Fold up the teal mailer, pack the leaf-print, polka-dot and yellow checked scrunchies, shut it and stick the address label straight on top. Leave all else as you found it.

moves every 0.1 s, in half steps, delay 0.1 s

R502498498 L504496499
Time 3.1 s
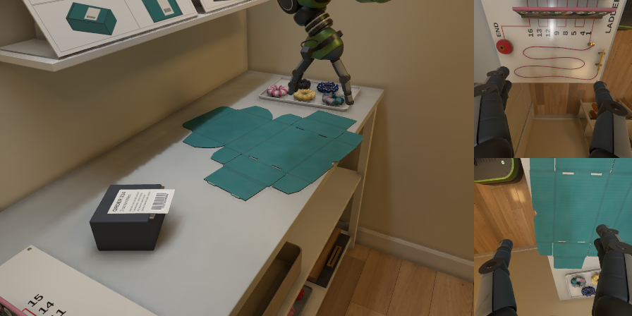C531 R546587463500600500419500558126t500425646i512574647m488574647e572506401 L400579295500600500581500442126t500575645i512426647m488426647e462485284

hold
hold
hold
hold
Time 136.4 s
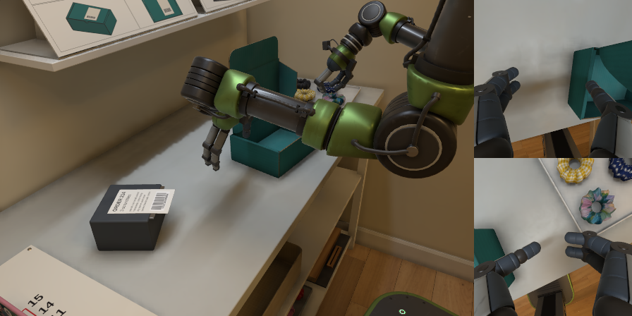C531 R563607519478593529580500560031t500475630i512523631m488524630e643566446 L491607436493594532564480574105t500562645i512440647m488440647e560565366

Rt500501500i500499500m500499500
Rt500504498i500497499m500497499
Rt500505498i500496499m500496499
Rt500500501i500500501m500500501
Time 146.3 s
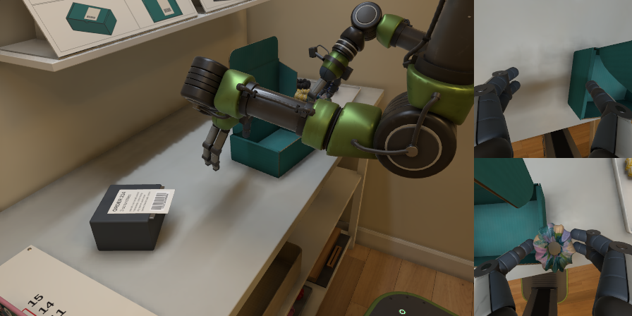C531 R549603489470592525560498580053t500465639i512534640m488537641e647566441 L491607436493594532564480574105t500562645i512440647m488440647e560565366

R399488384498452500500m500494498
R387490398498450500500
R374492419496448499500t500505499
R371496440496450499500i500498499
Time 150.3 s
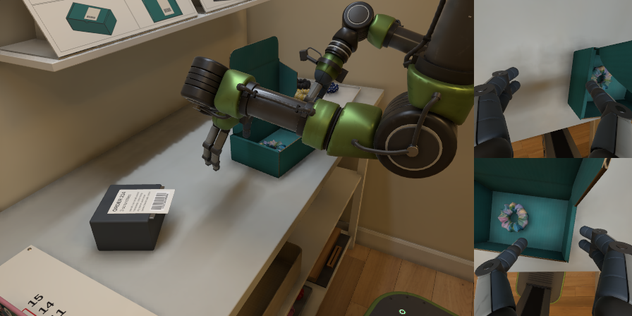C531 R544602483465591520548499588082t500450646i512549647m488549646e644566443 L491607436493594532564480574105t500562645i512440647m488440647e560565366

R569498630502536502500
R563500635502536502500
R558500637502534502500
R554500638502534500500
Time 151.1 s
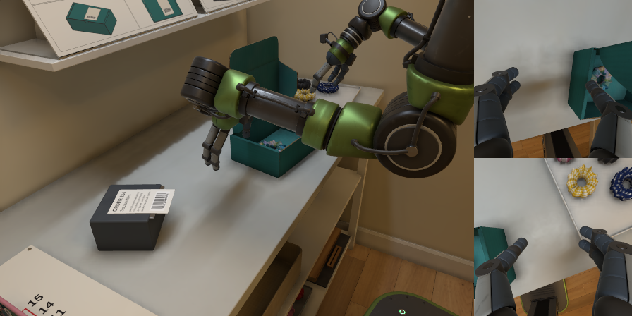C531 R562602525473590533576499565082t500450646i512549647m488549646e642566448 L490607436493594532564480574105t500562645i512440647m488440647e560565366

R548500642502532502500
R546500641502532500500
R546500641502532500500
R544500641502532500500
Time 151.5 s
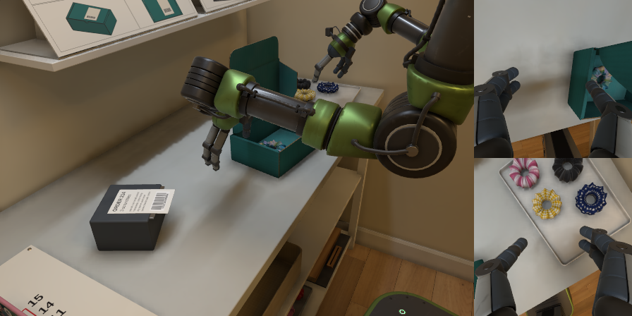C531 R569603547478590537586500551082t500450646i512549647m488549646e638564457 L491607436493594532564480574105t500562645i512440647m488440647e560565366

R544500641502532502500
R542500637502532502500
R540500626502528502500
R530498591502522500500
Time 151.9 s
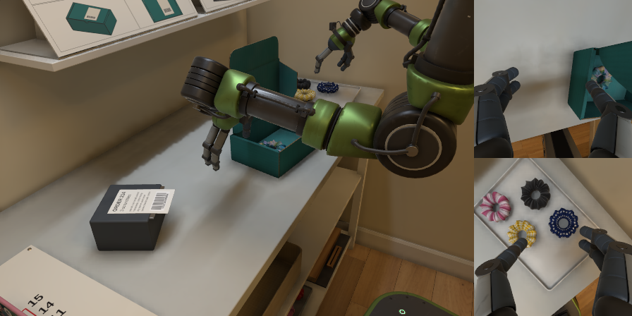C531 R576603568484590541593500536082t500450646i512549647m488549646e634561470 L491607436493594532564480574105t500562645i512440647m488440647e560565366

hold
hold
hold
R502498498502500500500
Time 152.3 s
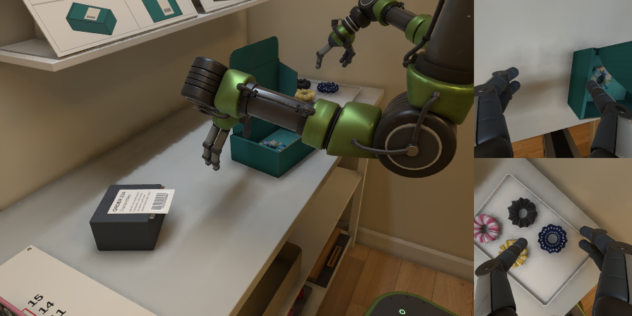C531 R579603577487590542596500530082t500450646i512549647m488549646e633558477 L491607436493594532564480574105t500562645i512440647m488440647e560565366

hold
hold
R496534499492500497500m500499500
R494566501483498494500t500501500i500499500
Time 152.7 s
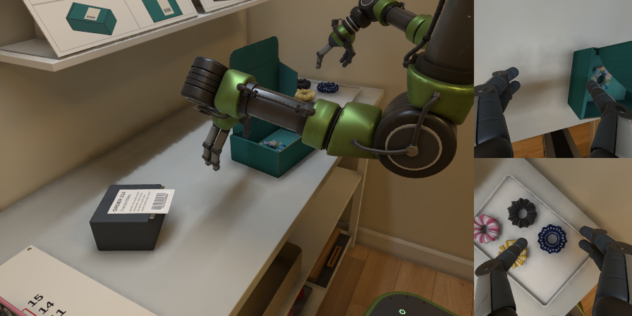C531 R579603577486589543596500530082t500450646i512549647m488549646e633558477 L491607436493594532564480574105t500562645i512440647m488440647e560565366

R492592501481498493500
R494594501484498496500
R496584499490500497500
R498568498
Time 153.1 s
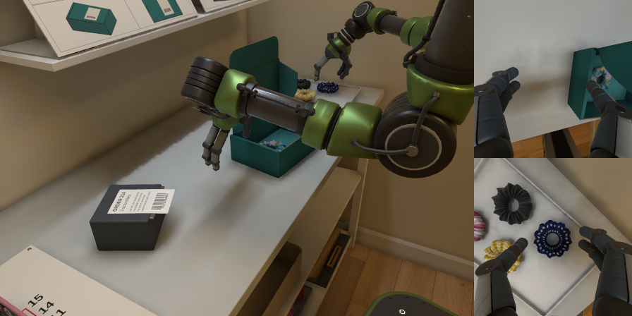C531 R578616578489593535595500530080t500451646i512548647m488548646e631556482 L491607436493594532564480574105t500562645i512440647m488440647e560565366

R501548496
R501532496t500503500i500496500m500496500
R500518498t500511490i500488490m500488489
R500512498t500511490m500488489
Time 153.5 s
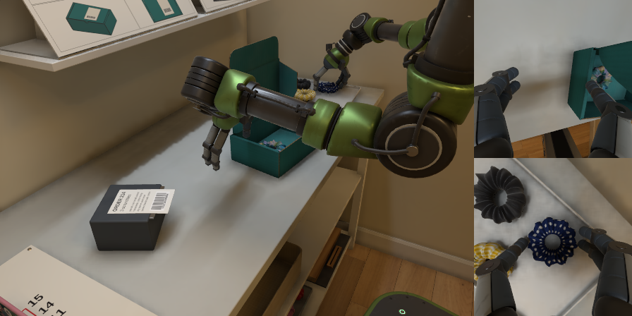C531 R578624578490594533595500530078t500452646i512547647m488547646e630554485 L491607436493594532564480574105t500562645i512440647m488440647e560565366

R500508498t500510489i500489487m500490490
R502506498t500506504i500499504m500497505
Rt500509506i500497507m500495507
Rt500512506i500495508m500493507
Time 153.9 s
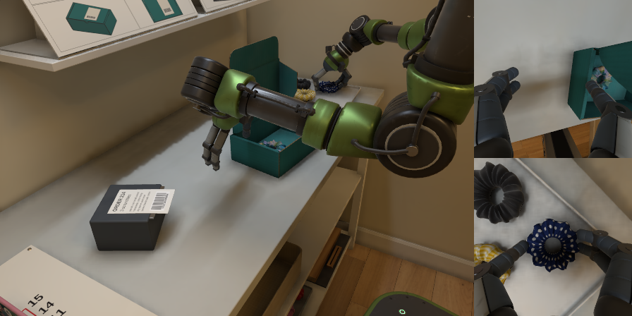C531 R578626578490594533595500530069t500456639i512542640m488542640e630554485 L491607436493594532564480574105t500562645i512440647m488440647e560565366

Ri500492503
Rt500512498i500490498m500490499
hold
Rt500510497
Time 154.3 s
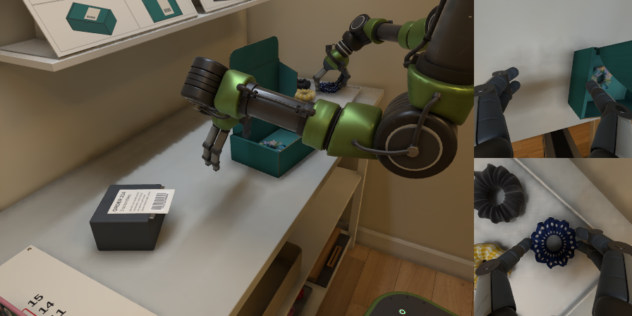C531 R578625578490594534595499530064t500459643i512540644m488542643e630554485 L491607436493594532564480574105t500562645i512440647m488440647e560565366

hold
hold
R499480496505500505500
R499452496511500508500
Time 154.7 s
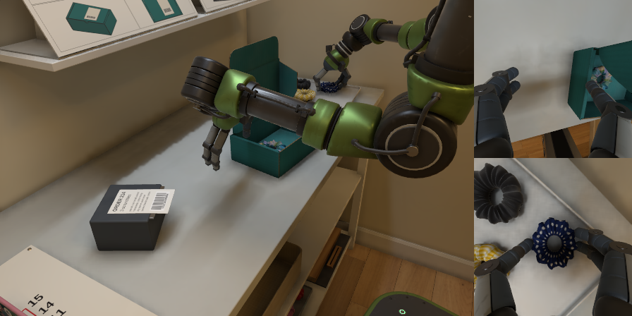C531 R578625578491594534595499530061t500462642i512539643m488541642e630554485 L491607436493594532564480574105t500562645i512440647m488440647e560565366

R501426496517500508500
R502414488519500509500
R497428449516500504500
R488446406
